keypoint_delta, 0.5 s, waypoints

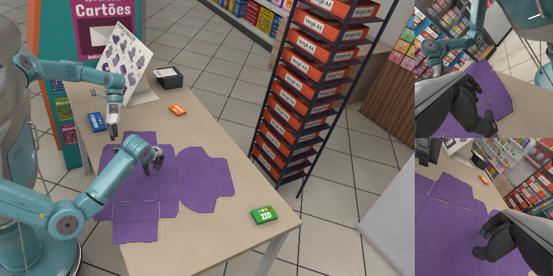R -101 842 787, 0 100 0, 46 0 89, 30, tips 15 24 124, 21 69 125, 4 69 125. L -280 835 946, 2 100 -9, -22 9 97, 29, tips 16 -16 107, 16 -77 108, 6 -44 74. Base. Camera 897, 8 64 76, 99 -13 0

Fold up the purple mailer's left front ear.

R499546500503501505499501497t500500500i500500500m500500500 L499534499501500503502499495t500500500i500500500m500500500 B500500500
